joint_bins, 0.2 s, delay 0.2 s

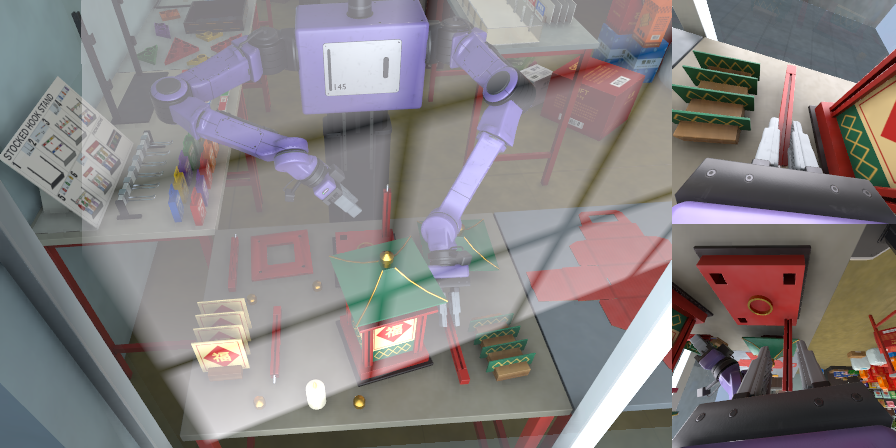R joints 84 55 83 119 -64 -52 -33, 432 -47 149, 2 65 -76, -98 -14 -15, 36. L joints 95 17 41 74 -139 -41 -51, 712 146 44, 79 0 -62, 6 -100 7, 17. Torso joints 773. Base. Camera 1348 -94 971, -72 0 -69, 4 100 -4

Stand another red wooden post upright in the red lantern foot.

124 143 131 129 120 113 88 90 147 144 129 149 171 147 123 0 129 128 128 128
